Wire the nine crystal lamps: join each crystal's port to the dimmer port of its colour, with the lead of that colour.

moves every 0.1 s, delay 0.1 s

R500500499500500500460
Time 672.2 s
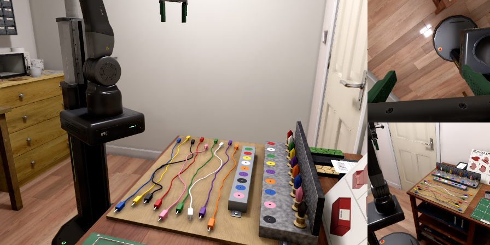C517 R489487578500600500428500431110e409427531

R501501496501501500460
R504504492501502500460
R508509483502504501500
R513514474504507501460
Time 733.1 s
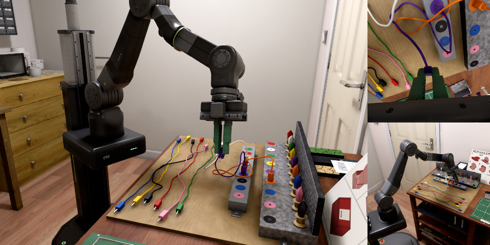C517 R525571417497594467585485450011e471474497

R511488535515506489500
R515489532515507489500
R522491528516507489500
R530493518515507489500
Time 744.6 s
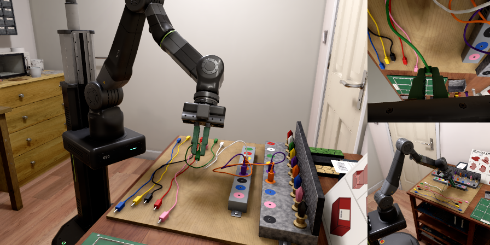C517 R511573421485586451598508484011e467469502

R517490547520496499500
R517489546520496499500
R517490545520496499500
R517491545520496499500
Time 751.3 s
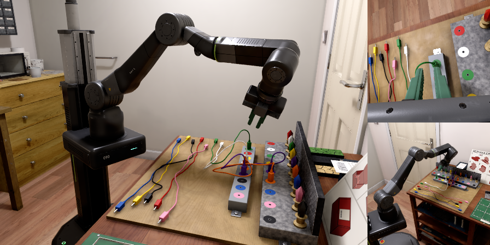C517 R556568466491583556585535462017e493496492

R499500500496542528500
R499499500495542528500
R499499501495542528500
R499499501495542528500
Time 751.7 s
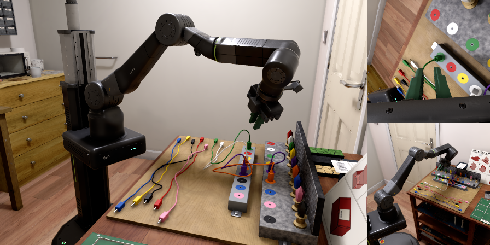C517 R556568466491583556526556421017e493496492

R499499500495543529500
R499499500496543529500
R499499501496542528500
R499499500495541527500
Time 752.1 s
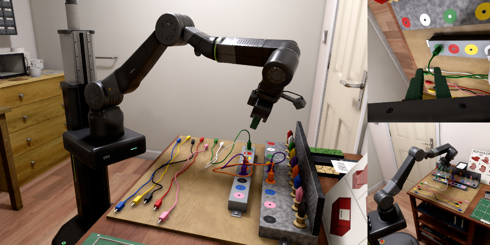C517 R556568466491582556451546425017e493496492

R499499500496537525500
R497500501498532521500
R490503503502525515500
R480504505507519508500
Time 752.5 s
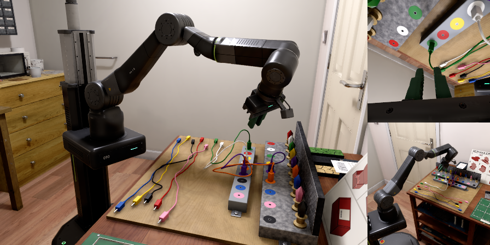C517 R556569466492582557409518462017e492496492

R469508508510516505500
R461511510510515505500
R458512512510515505500
R458513513510515504500
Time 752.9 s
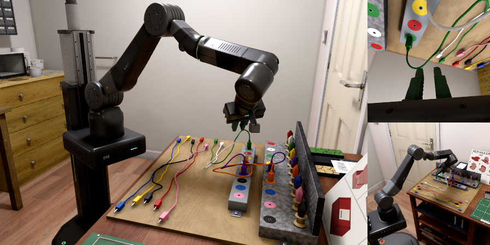C517 R542573470501572569402513488017e484489490

R459515513510515504500
R462518514509515505500
R467524516509514505500
R472527518508512504500
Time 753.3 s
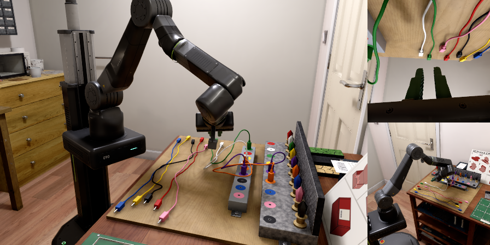C517 R525581476514562577401506512017e474482487

R481524515506509503500
R490518511504506502500
R496509506502503501500
hold
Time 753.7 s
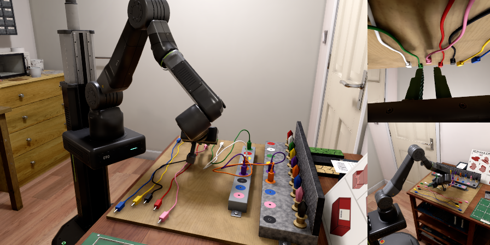C517 R518590482521556580403501525017e473483483

hold
R500500500
R500500501
R500500503498500501500
R501500506496501501500
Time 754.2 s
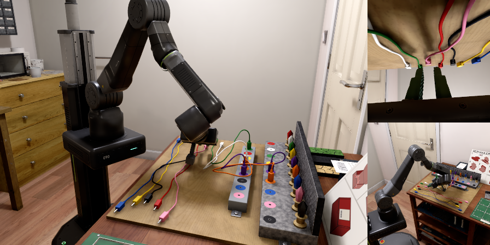C517 R518591482521556580403500525017e473484483

R502502511494502501500
R503505516492502502500
R504509516491502503500
R504512514492502502500
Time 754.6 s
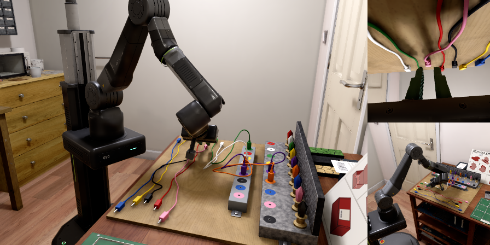C517 R519592486521563575404500527017e473480488

R502510510495501501500
R501506505
R500503502
hold
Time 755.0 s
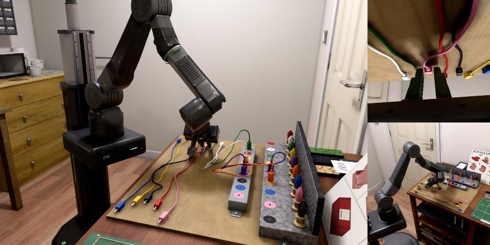C517 R521596491521569569404501529017e474479492

hold
R499499501500500500483
hold
hold
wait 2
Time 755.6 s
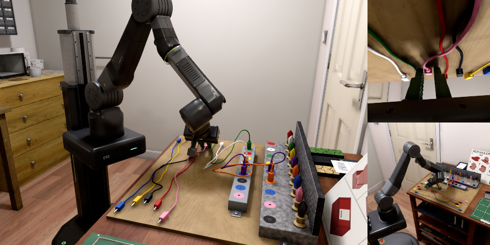C517 R521597491521569569404500529011e474479492

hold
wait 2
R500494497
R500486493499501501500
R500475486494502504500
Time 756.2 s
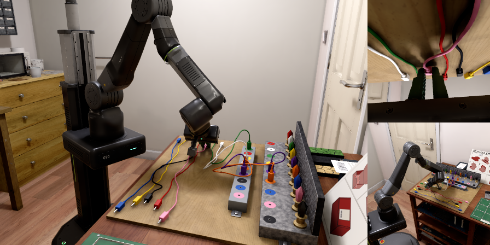C517 R521596490521569569404500529011e474479492

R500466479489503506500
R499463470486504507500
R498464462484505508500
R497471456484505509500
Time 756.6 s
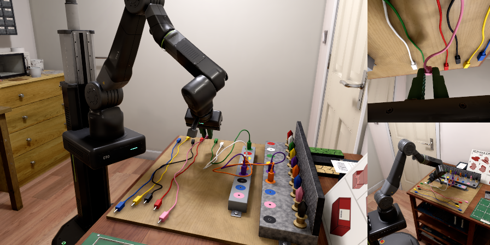C517 R521583481518579558406497533012e467471498

R495479452484505510500
R494485450484505510500
R493487450483504509500
R493489450483504509500
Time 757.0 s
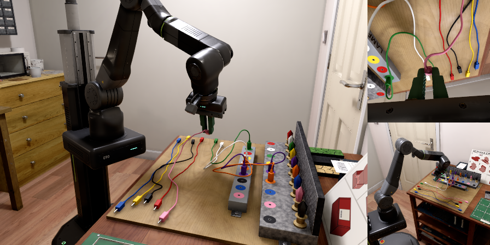C517 R519573460509593536409493542011e463468500

R493490450483505509500
R494490450483505509500
R494490450483505509500
R494491450483505510500
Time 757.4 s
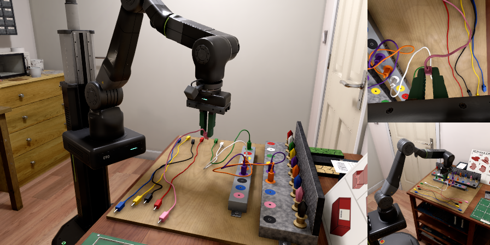C517 R517568438498599512414492550011e465470497

R496491450483505510500
R503492451483504509500
R513495453483504509500
R528500461484505509500
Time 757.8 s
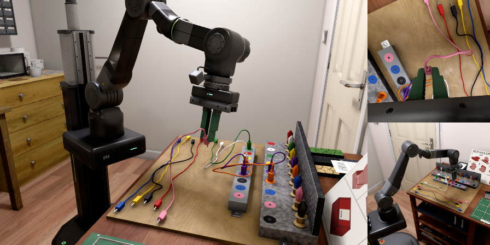C517 R516563416484598488419494558011e471477492

R539505471484505509500
R538518481483504509500
R530532489484503509500
R517541496490502506500
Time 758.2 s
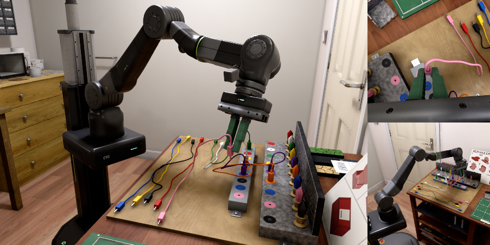C517 R530566402469589467425498566011e486493486

R506543500495501503500
R499532501
R499520501
R499509501
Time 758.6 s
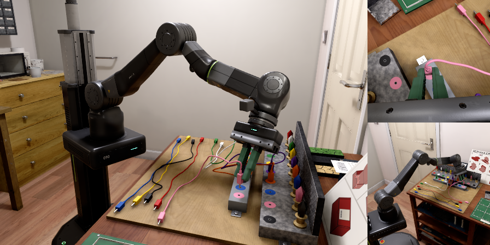C517 R534582401462583459426500567011e494503485

hold
hold
hold
R499500500
R499501500
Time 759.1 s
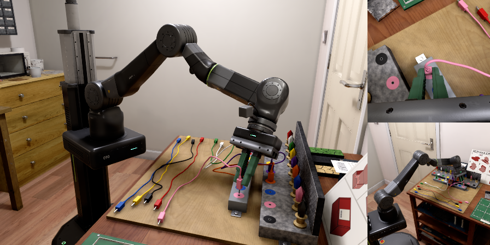C517 R534585401463583459426500567011e494504485

R499503500
R499504500
R499506500
R499506500
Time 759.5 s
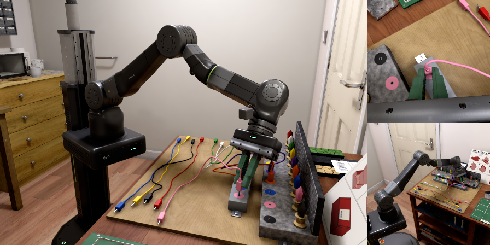C517 R534586401463583459426500567011e494505484

R499505501
hold
hold
hold
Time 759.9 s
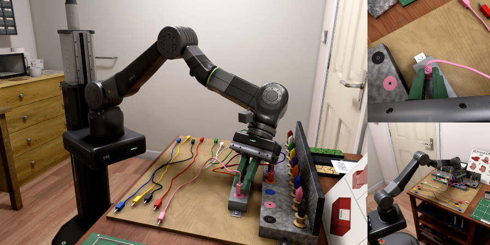C517 R534588401463583459426500567011e495505484

R499503500
R499507500
R499509500501500499500
R500509501501500498500
R500509501
